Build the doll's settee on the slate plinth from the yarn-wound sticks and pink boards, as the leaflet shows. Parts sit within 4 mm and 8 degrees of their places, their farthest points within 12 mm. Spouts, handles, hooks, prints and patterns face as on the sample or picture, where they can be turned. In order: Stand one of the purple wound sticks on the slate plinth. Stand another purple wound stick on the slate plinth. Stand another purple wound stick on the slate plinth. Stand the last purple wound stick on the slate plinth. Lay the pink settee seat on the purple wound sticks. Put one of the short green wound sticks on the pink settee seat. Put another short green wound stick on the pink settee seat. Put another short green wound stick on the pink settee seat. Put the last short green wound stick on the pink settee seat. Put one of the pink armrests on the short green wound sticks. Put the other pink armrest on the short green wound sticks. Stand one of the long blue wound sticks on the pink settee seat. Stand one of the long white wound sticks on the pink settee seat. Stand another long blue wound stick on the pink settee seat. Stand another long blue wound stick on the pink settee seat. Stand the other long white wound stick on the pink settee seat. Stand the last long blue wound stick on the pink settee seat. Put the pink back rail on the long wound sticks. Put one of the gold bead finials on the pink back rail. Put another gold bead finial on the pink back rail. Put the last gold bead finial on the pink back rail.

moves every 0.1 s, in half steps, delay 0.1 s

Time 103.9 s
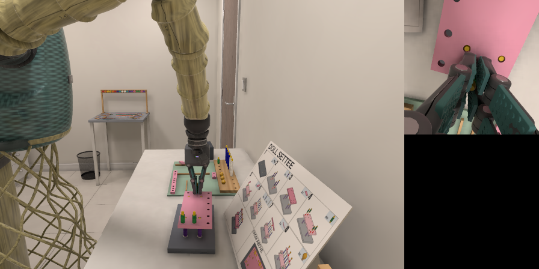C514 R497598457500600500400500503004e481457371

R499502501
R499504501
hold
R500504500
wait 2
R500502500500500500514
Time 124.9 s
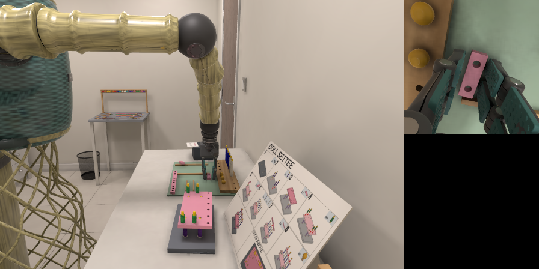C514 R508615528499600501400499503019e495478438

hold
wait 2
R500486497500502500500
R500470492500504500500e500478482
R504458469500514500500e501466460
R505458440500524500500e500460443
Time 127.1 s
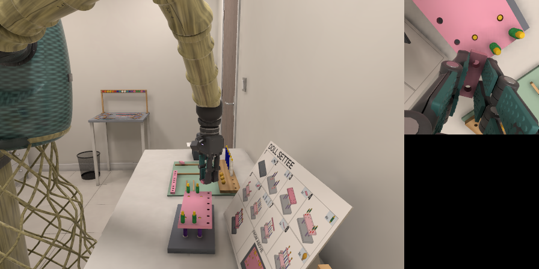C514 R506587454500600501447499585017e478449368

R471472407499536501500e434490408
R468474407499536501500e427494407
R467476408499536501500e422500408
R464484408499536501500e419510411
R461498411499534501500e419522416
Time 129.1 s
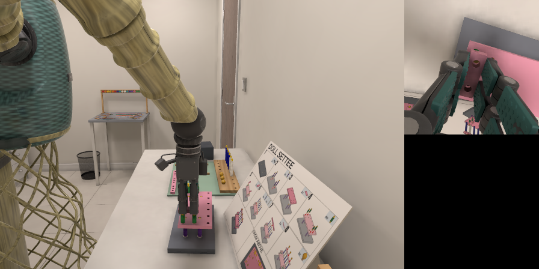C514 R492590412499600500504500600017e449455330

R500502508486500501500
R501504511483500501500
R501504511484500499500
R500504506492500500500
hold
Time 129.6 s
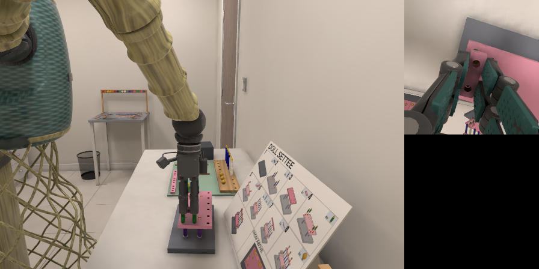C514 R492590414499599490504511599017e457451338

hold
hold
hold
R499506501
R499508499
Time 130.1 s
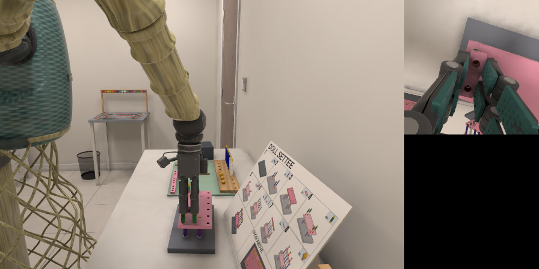C514 R492590414499599488504512599017e458451340

R499510499
R499512499
hold
hold
R500502497506500500500e483512480
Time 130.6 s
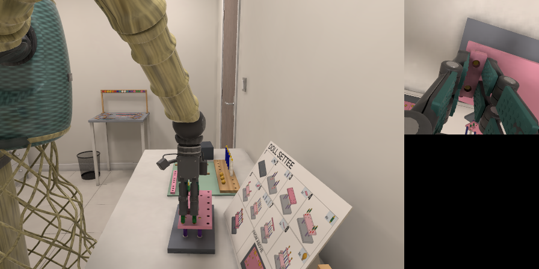C514 R492592414499599488504512599017e458451340

R500500494511500499500
R498500490515500498500
R498500490517500499500
R497500494511500499500
hold
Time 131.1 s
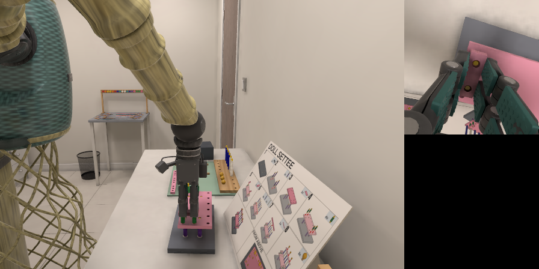C514 R492592412499600499504501600017e451455332

hold
hold
hold
R500500500500500500511
hold
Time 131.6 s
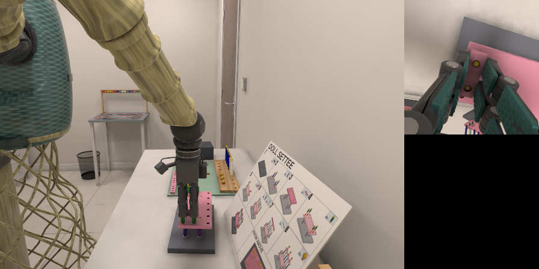C514 R491592412500600500504500600017e450455330

hold
hold
R499498501
hold
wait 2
R500482503
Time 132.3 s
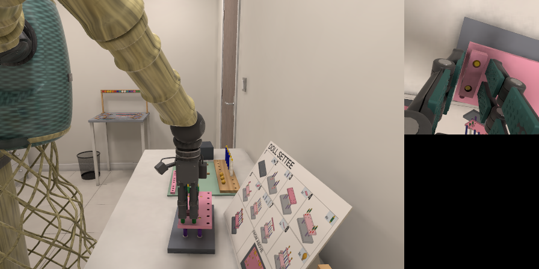C514 R491592412500600500504500600029e450455330

R500464506500498500500
R497456524501490501500e496484502
R494460551500482503500e521480524
R493476580500472503500e554474557
R491494602502466504500e575476578
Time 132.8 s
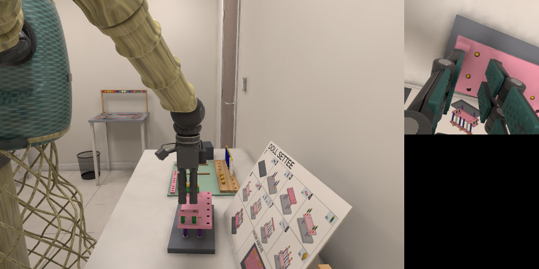C514 R491583419499600501494499600029e450452332

R489504611502464504500e583482593
R489508611502464504500e580490596
R487508610502464504500e576496601
R490510610502462504500e570500604
R490510610502462504500e563502603
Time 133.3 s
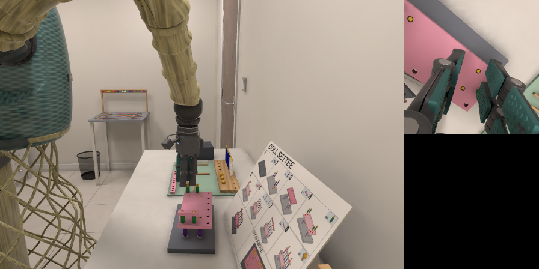C514 R487585448494600500461498592029e470447357

R490510610502464504500e558506606
R490510610500464503500e554510608
R490510610500464503500e548514608
R487510610500464503500e541514607
R490510610500462503500e535516607
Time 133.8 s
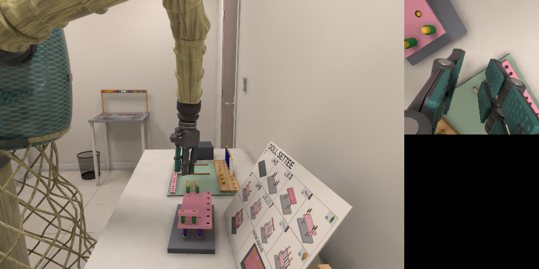C514 R484588478491600497433496574029e486449387

R490510610499462504500e531520606
R490510610499464504500e525524609
R490510610499464504500e520524609
R491510608500464503500e514526607
R491510608500464503500e509528603
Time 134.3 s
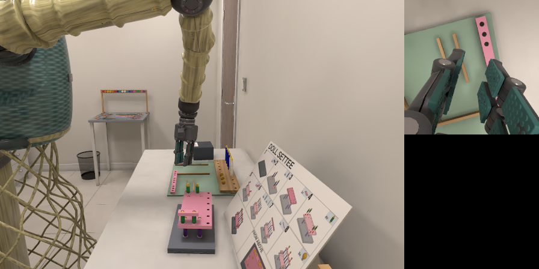C514 R481591507489599492412494546029e493455417

R490510607499464501500e505530602
R489510608497464503500e500532608
R490510610497464503500e495532604
R490510610497464500500e490534607
R490510610497462500500e484532607
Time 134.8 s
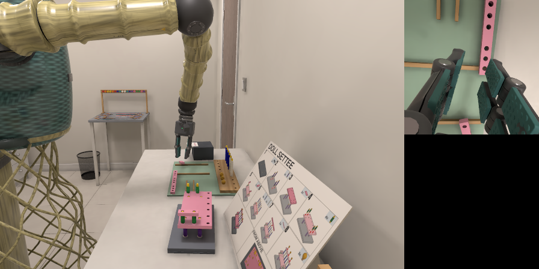C514 R477593536489598486401491514029e493463446

R489510608497462500500e480534603
R490510610499464501500e475534599
R492514601497466500500e472536593
R493516588497470500500e470534586
R493520561499478499500e480530560
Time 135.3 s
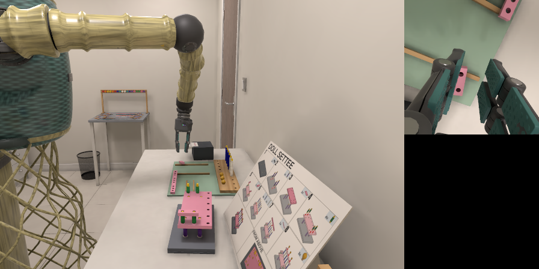C514 R474597565493598480402490481029e487473473

R497522533500486500500e486522533
R501514511e494512516
R503504500e500502500
R499502499501500499500e503500500
Re503502500
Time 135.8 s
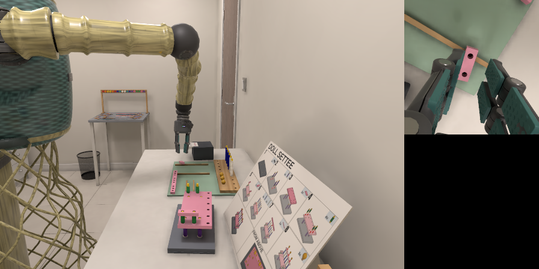C514 R473600571495598479404489473029e483478482

R500498500
R501500499
R500512497
R499526499499500499500
R497540500
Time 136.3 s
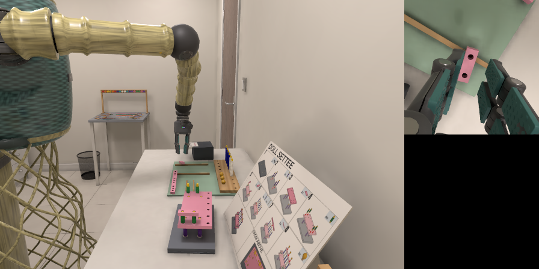C514 R473602571495598479404490472029e483479482

R499548501
R500542500e497536503
R501530499e497524503
R500522497e499518501
R500514500e499510501
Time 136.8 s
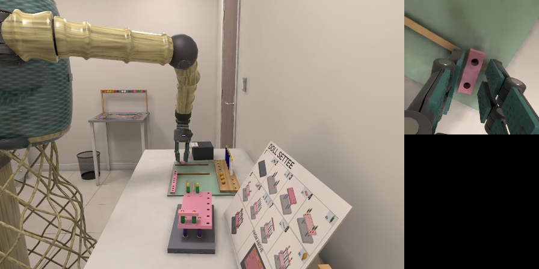C514 R473612571496598479404490473029e482486485

R499508501
hold
hold
R499500499500500500471
hold
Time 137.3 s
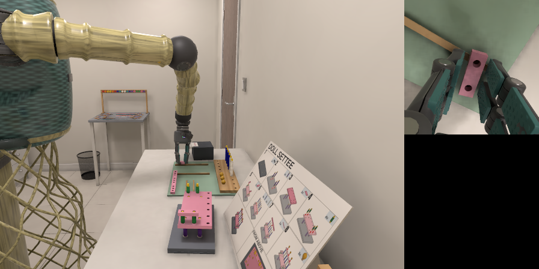C514 R473614571496598479404490473029e482487485

hold
hold
hold
hold
R499484499500502500500
R501470493501504499500
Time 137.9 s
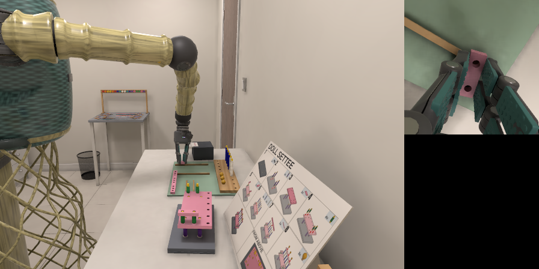C514 R473614571496598479404490473018e482487485

R504462474503514500500
R506464454503524500500
R509470436503532500500e530466430
R510476426503536500500e530470416
R512480422503538500500e527472416
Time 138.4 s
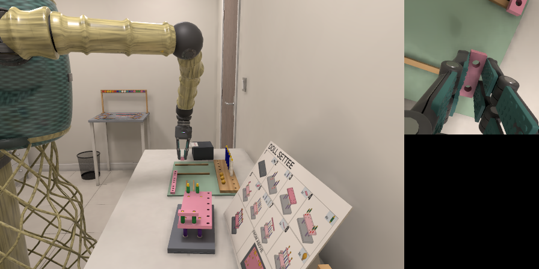C514 R475605560493598482401492492018e486478475

R512480422503536500500e522466422
R510480423504536498500e519464420
R510480420504536498500e516468420
R510482420501536499500e512466422
R512480422501536499500e509470422
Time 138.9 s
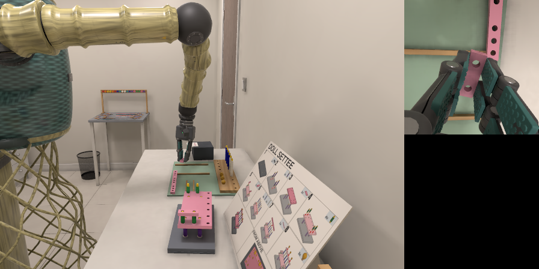C514 R478599539490599489403493525018e493469453

R510482423501536499500e506470419
R510480423503536497500e502466423
R510482423503536497500e499468424
R512480422503536497500e496468421
R512480422501536499500e493470421
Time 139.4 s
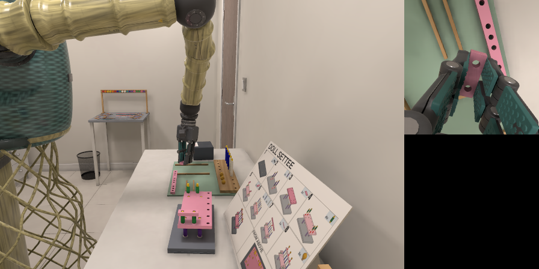C514 R482594518490599495417495556018e494460431

R512480422500536497500e490470424
R510482423500536497500e488470424
R510482423500536497500e485470424
R512480422500536497500e482472424
R512480422498536496500e481474423
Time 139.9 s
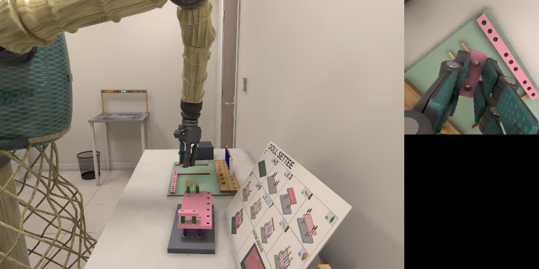C514 R486589497492600499441496581018e492452410

R510480423498536496500e478478423
R510482423500536497500e474478425
R513480423500536497500e471478425
R512482422498536496500e469480427
R512482422498538496500e467482427
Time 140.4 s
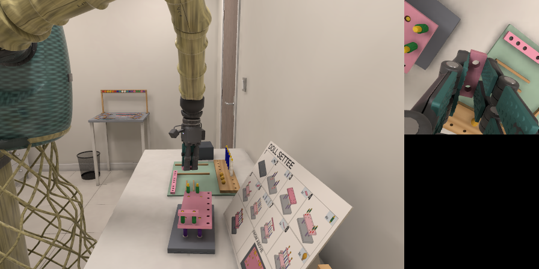C514 R489584475495600501471497596018e485445389

R510488423498536496500e467488432
R511500431497532497500e473498443
R509516446497528497500e482508457
R505526467499518499500
R502528489499508499500
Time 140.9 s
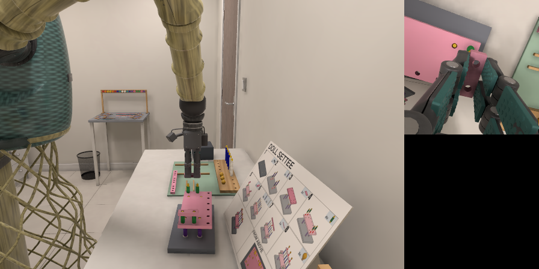C514 R492585457498600501501499600018e478444371

R500518500
hold
hold
hold
R499504499
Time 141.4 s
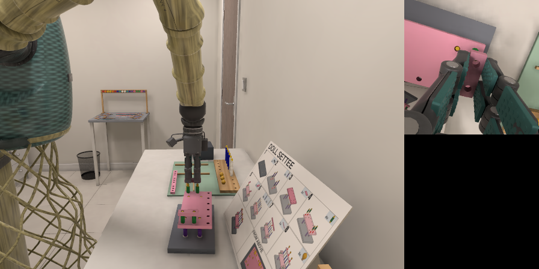C514 R493588457499600500503500600018e479445372

R499508501
R499508501
R499506501
R500504500
R500504500501500501500
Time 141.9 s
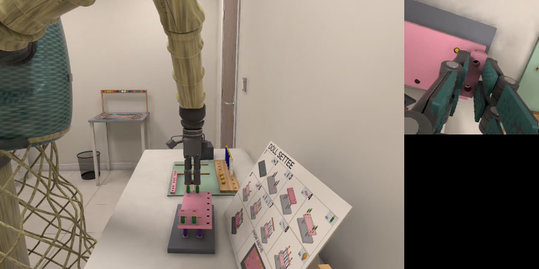C514 R492590457499600500502500600018e479446372

R500504497507500501500
R498502493514500499500
R498504490517500499500
R498506490514500499500
R500506494508500500500
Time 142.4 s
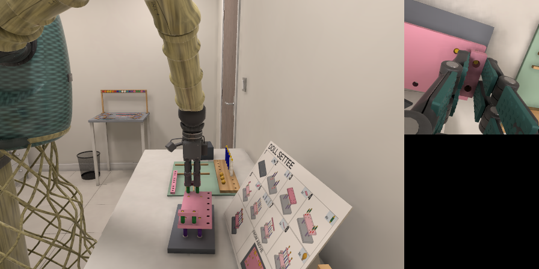C514 R492590455499599510503490599018e476449366

R499504499
hold
hold
R499506501
R499508501
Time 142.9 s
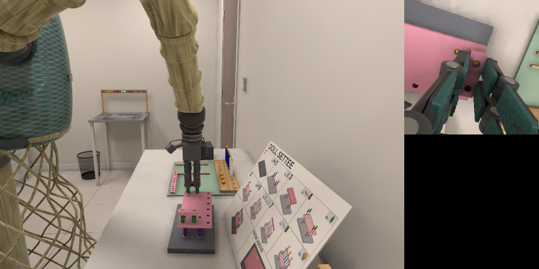C514 R492590455499599513502488599018e475450362

R499512501
R499512501
hold
R500506500499500501500
R499502501494500500500e506502508
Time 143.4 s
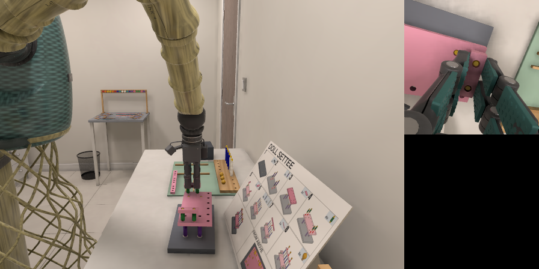C514 R492592455499599513503487599018e475450363

R499500504489500501500
R500500508483500501500
R501500511482500502500
R500500508489500501500
hold
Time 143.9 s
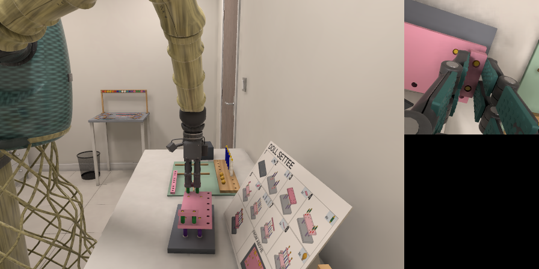C514 R493592457498600501503499600018e479448372

hold
hold
hold
hold
R499500501500500500511
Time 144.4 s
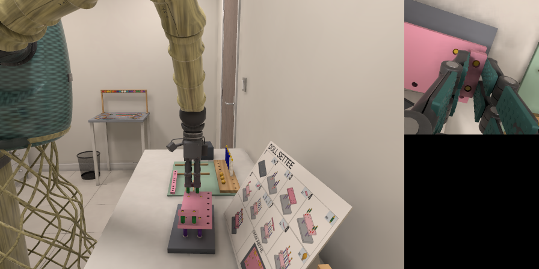C514 R492592457499600501503499600018e480448373

hold
hold
hold
hold
hold
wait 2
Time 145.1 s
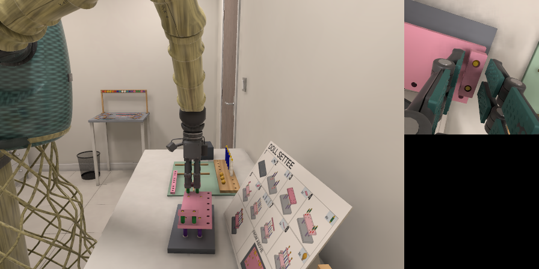C514 R492592457498600501503499600029e480448373

R500484500
R502468504
R510464522500502500500
R519470544e512488535
R532484569497504500500e525498555
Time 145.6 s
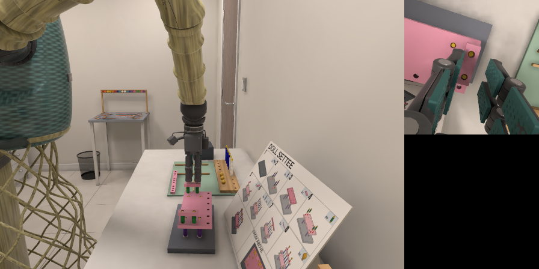C514 R494586460498600501503499600029e479445373

R543494587500506500491e534508576
R546500595500508500500e535512583
R545500597500506500500e533514586
R543502596501506499500e528516582
R545500597501506499500e525518582
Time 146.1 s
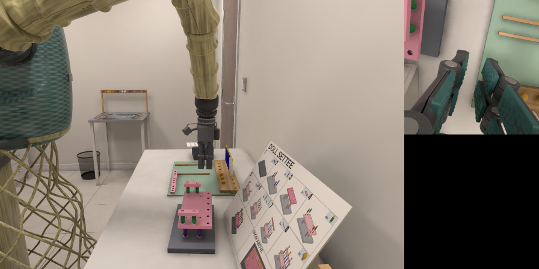C514 R504585484498600500509500600020e487446393

R546500595501506499500e523522582
R547502597500506497500e520524583
R545502597500506497500e517526583
R545500597501506499500e514526583
R546502595501506499500e511528580
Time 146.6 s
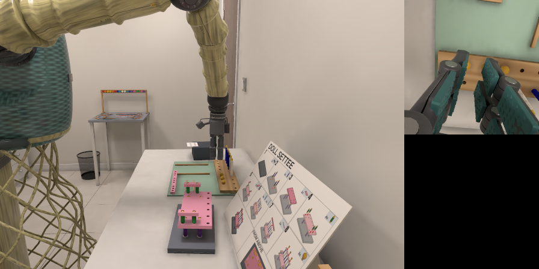C514 R516585510498600500515500599020e492452416

R546502595501508499500e508530583
R546502595501508499500e506534583
R544502594501506499500e503538581
R541504589500506497500e498536579
R536508576
